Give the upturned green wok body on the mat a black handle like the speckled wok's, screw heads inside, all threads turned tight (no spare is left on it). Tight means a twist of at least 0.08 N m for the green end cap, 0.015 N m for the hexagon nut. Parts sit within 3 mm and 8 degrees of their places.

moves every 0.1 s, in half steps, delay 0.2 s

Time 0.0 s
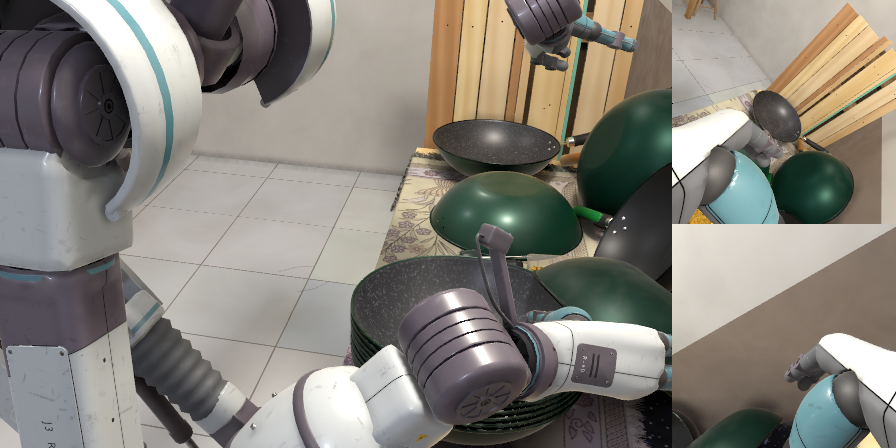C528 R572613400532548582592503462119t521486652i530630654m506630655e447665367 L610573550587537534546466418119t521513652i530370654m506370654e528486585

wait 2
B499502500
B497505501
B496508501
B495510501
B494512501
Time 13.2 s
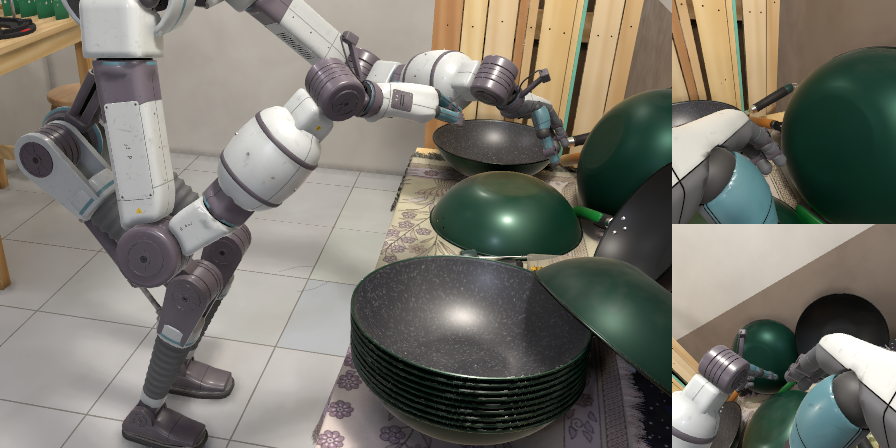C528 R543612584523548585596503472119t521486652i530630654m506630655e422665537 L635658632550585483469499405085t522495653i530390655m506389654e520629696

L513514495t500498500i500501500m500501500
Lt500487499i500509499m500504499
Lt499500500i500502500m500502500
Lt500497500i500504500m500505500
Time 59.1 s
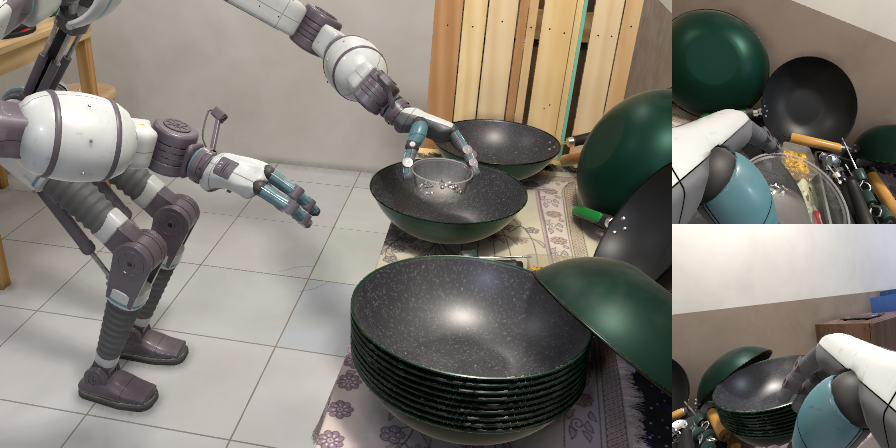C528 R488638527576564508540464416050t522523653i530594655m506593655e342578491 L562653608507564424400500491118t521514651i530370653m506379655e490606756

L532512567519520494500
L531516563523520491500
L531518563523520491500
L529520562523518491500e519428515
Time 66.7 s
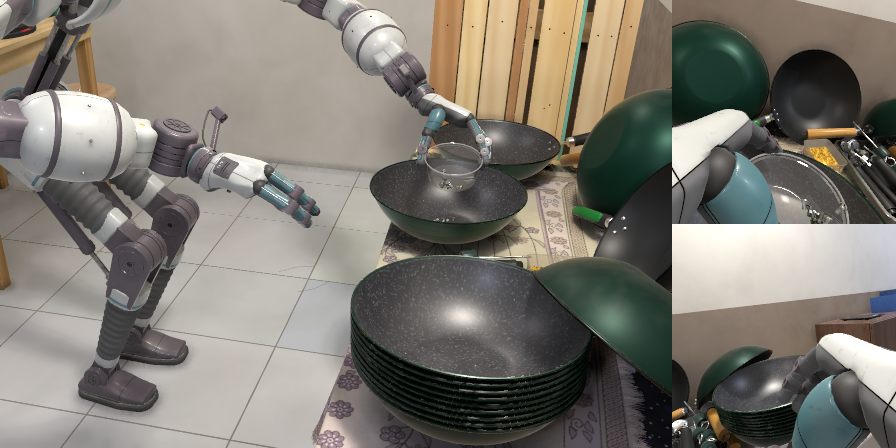C528 R488638527576564508540464416050t522523653i530594655m506593655e342579491 L569654624499572430400504506119t522514651i530370653m505379654e491596763

L465502415494480501500e493572434
L464508411500480500500e499564423
L464512409500482500500e499560414
L462516410500482500500t498498500m501504500e496558409
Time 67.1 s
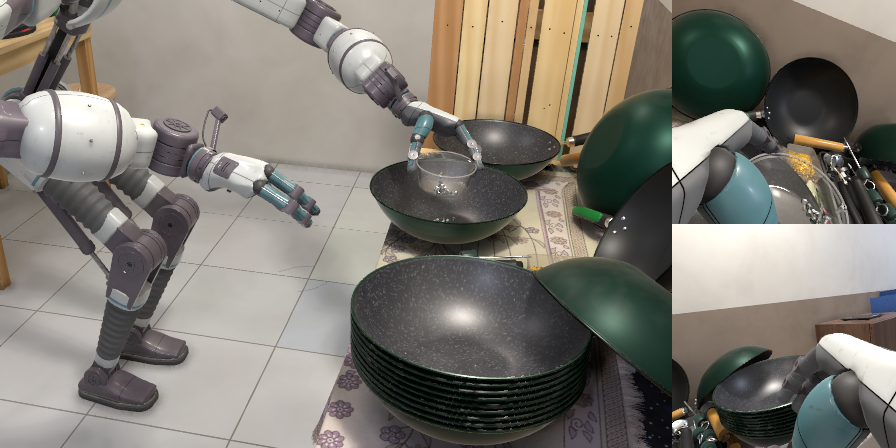C528 R488638527576564508540464416050t522523653i530594655m506593655e342579491 L561653604509564424401500488119t522514651i530370653m505379654e489611750

L464512411500482498500e495554405
L464514411502482498500e493550402
L464514409502482500500e491544396
L464514409500482500500e487538393
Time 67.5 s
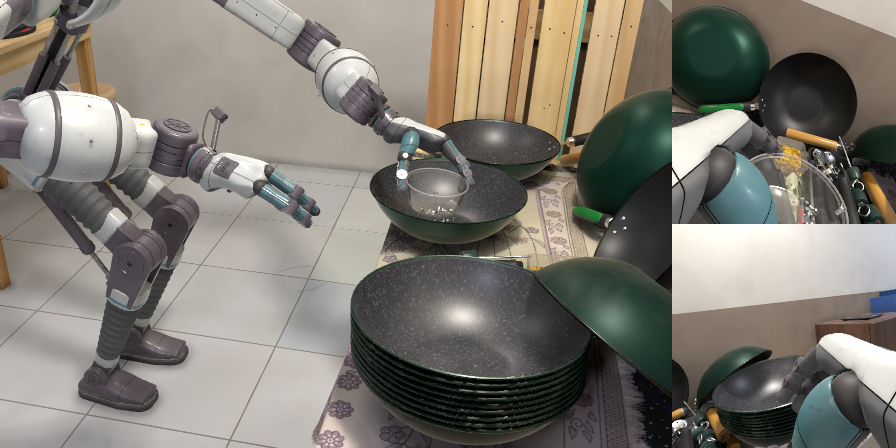C528 R488638527576564508540464416050t522523653i530594655m506593655e342579491 L553656585519564426403500475118t521513651i530371653m505379654e488623730

L464514411500480500500e484534391
L464516411502480500500e480530390
L464518411502482498500e478526388
L467524415500488498500e476520399
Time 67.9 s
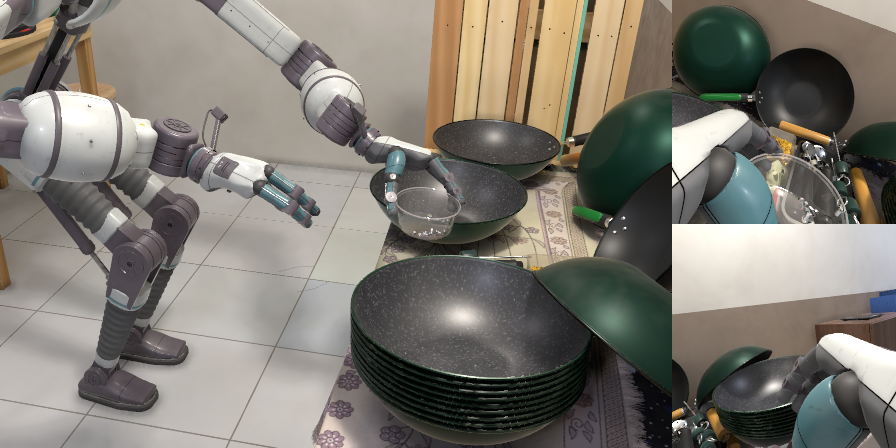C528 R488638527576564508540464416050t522523653i530594655m506593655e342579491 L547658568528564429407499463118t520513651i530371653m505379654e484631707

L468536421500492500500e474516411
L471546424e472512420
L471552428t501498501m501504501e471510426
L475556434e470508433
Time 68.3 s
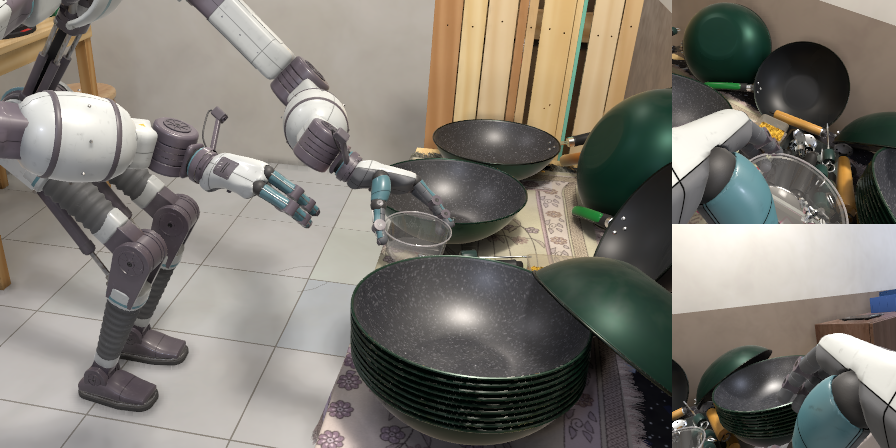C528 R488638527576564508540464416050t522523653i530594655m506593655e342579491 L539666549534564432411500455118t520514651i530371653m505379654e479634687

L476560442e484496440
L484570458e503482453
L491574477e512476467
L498554492e507484482
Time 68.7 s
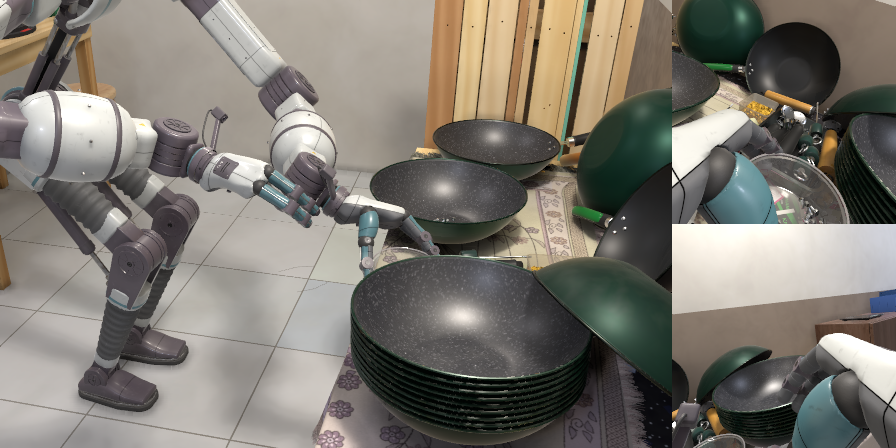C528 R487638527576564508540464416050t522523653i530594655m506593655e342579491 L534680536535564432411500455119t522515651i530370653m506379655e475633673

L500526500e501494494
L498514502
L498512500
L500508500
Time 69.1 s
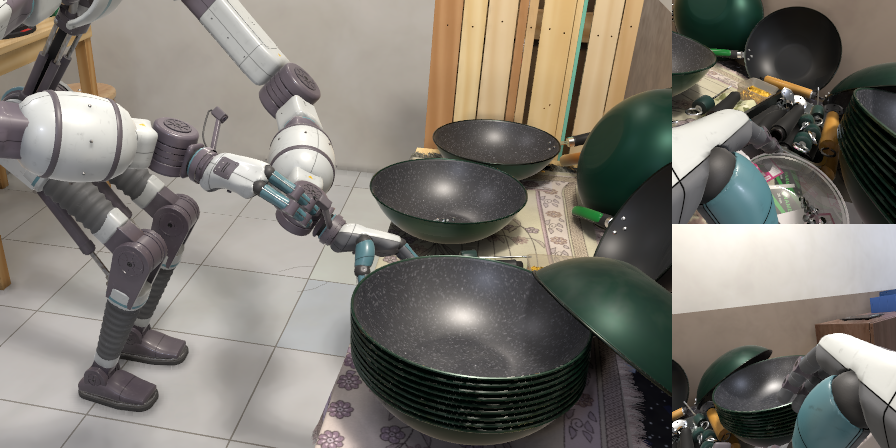C528 R488638527576564508540464416050t522523653i530594655m506593655e342579491 L534687535535564432411500455119t522514651i530370653m506379655e476632671

hold
hold
hold
L500500500500500500500
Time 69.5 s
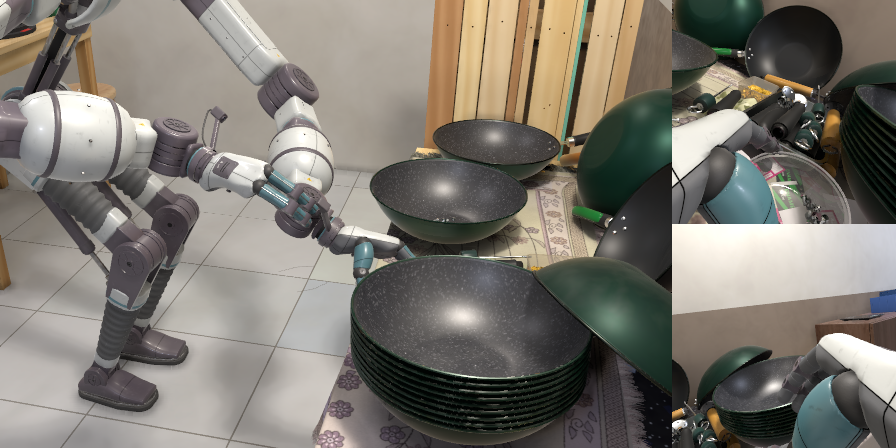C528 R487638527576564508540464416050t522523653i530594655m506593655e342579491 L533688535535564432411501455119t522514651i530370653m507379655e475632670

hold
L502502500
hold
L500500500500500500500
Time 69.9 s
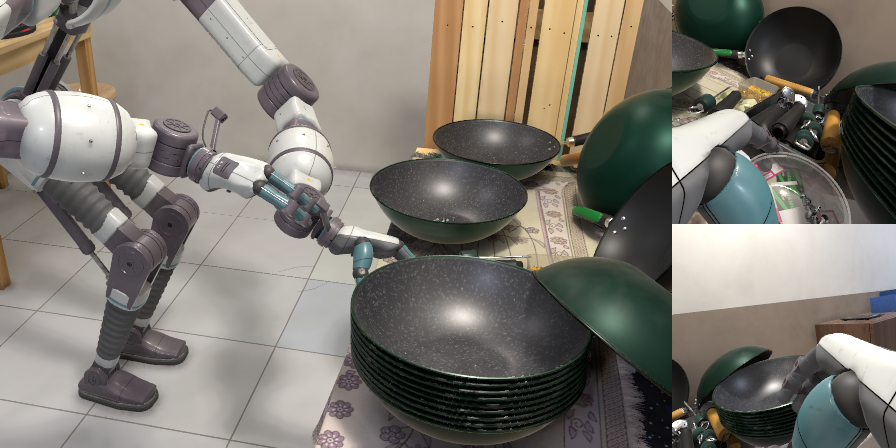C528 R488638527576564508540464416050t522523653i530594655m506593655e342579491 L533688535535564432411501455119t522514651i530370653m506379655e475632670

hold
hold
hold
Lt499498500i500503501m500503500
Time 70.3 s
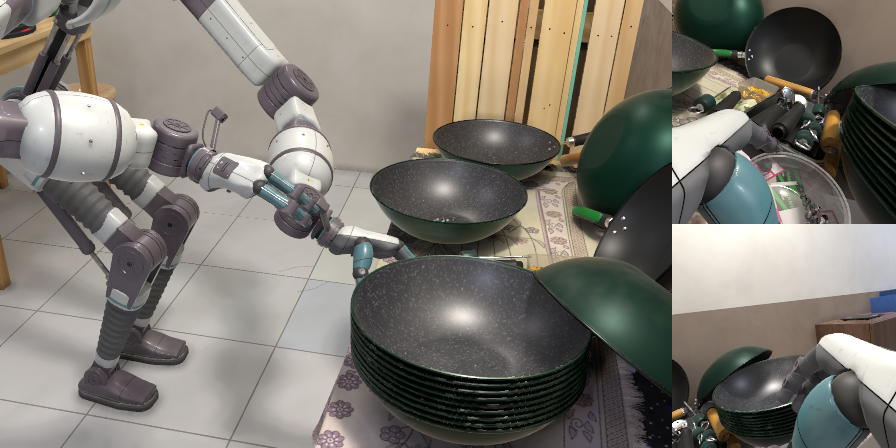C528 R488638527576564508540464416050t522523653i530594655m506593655e342579491 L533688535535564432411501455119t522514651i530370653m506379655e475632670

L502504500500500502500t500499500i500501500m500501500
L502506500t500501500i500499500m500499500
L502506500498500502500i500499499
Lt500501500i500499499m500499500
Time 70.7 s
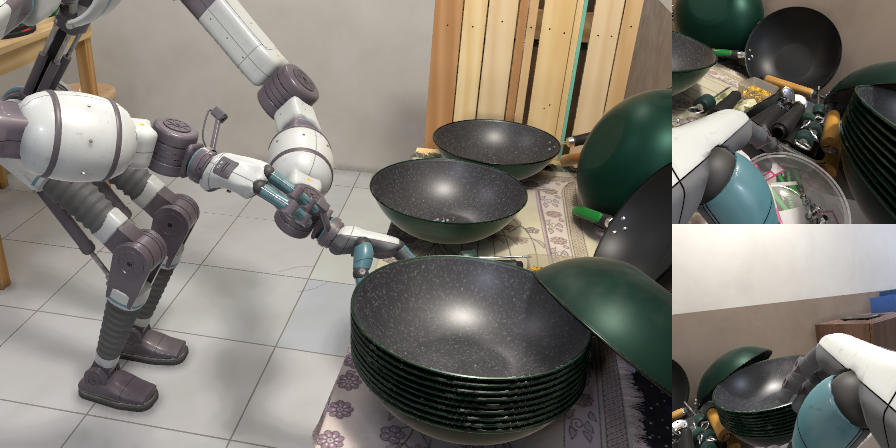C528 R487638527576564508540464416050t522523653i530594655m506593655e342579491 L534688535535564432411501455119t522514651i530370653m506379655e475632670

Li500500499m500499500
Lt500502500i499497498m500496500
Lt499505498i499492495m500489498
Lt499508496i499486491m500485495
